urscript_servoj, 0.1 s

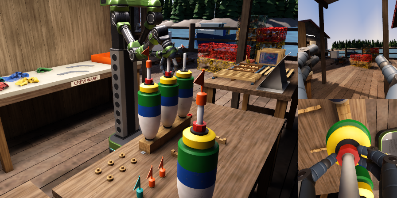R joints 23 45 80 11 -86 166, 702 -457 422, 0 0 -100, -100 10 0, 33, tips 0 -26 145, 12 25 146, -12 24 146. L joints 0 -42 135 -102 -74 161, 176 440 470, -39 84 38, 88 46 -12, 108, tips 0 63 145, 12 -62 147, -12 -62 146. Torso joints 677. Base. Camera 1429 -1552 726, -59 73 -34, 78 62 -1
servoj([0.3970, 0.7897, 1.3877, 0.1957, -1.5033, 2.8970]) # right
rq_move(188) # right
set_thumb([0.000, -0.026, 0.145]) # right
set_index([0.012, 0.025, 0.146]) # right
set_middle([-0.012, 0.024, 0.146]) # right
servoj([-0.0050, -0.7373, 2.3537, -1.7825, -1.2975, 2.8025]) # left
rq_move(37) # left
set_thumb([0.000, 0.063, 0.145]) # left
set_index([0.012, -0.062, 0.147]) # left
set_middle([-0.012, -0.062, 0.146]) # left
set_torso([0.677])
set_base([0.000, 0.000, 0.0000])

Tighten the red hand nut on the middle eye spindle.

servoj([0.4282, 0.8157, 1.3367, 0.3907, -1.5591, 2.6300]) # right
rq_move(178) # right
set_thumb([0.000, -0.029, 0.145]) # right
set_index([0.012, 0.028, 0.146]) # right
set_middle([-0.012, 0.027, 0.146]) # right
servoj([-0.0069, -0.7373, 2.3537, -1.7831, -1.2994, 2.8022]) # left
rq_move(36) # left
set_thumb([0.000, 0.064, 0.145]) # left
set_index([0.012, -0.062, 0.146]) # left
set_base([0.000, 0.000, -0.0001])
